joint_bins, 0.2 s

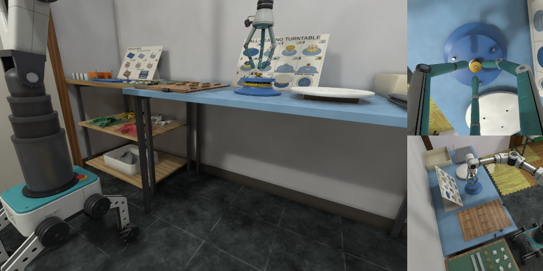R joints 110 68 -99 67 93 -93 48, 582 -665 894, 0 0 -100, 64 -77 0, 31, tips 0 -22 199, 19 11 199, -19 11 199. Torso joints 249. Base. Camera -275 -918 879, 81 49 -33, 52 -85 2

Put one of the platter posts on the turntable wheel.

128 136 128 165 126 131 174 48 128 125 129 131 130 129 124 130 129 128 128 128 128
